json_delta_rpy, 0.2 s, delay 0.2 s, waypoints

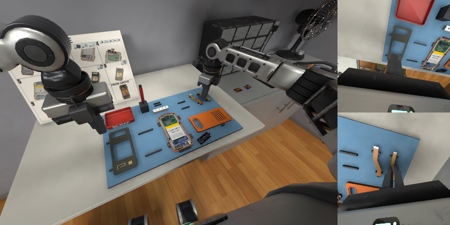R 522 -308 32, 0 0 -100, 58 -81 0, 6. L 348 107 140, 0 0 -100, 16 -99 0, 0. Base. Head -15 47. Camera 117 -20 411, 65 -17 -74, -26 -97 0

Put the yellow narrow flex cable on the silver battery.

{"right": {"position": {"x": -32.9, "y": 40.8, "z": 25.3}, "rotation": {"roll": 0.1, "pitch": -0.1, "yaw": -0.7}, "grip": 0.03}, "left": {"position": {"x": -0.1, "y": 0.1, "z": 0.0}, "rotation": {"roll": 0.1, "pitch": -0.1, "yaw": -0.3}}, "base": {"forward": 0.3, "left": 0.1, "turn_left": 0.0}, "head": {"pan": -0.1, "tilt": 0.0}}
